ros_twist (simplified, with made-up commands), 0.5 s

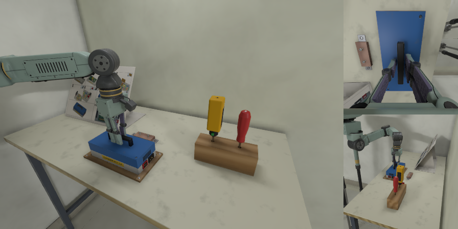R 588 38 889, -1 0 -100, -100 0 1, 21. Base. Camera 274 -333 1182, 80 42 -43, 46 -89 -3

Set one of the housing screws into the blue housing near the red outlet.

twist: {linear: {x: 0.000, y: 0.000, z: 0.030}, angular: {x: 0.00, y: 0.00, z: 0.00}}
gripper: {position: 0.022}
cmd_vel: {linear: {x: 0.000, y: 0.000}, angular: {z: 0.000}}
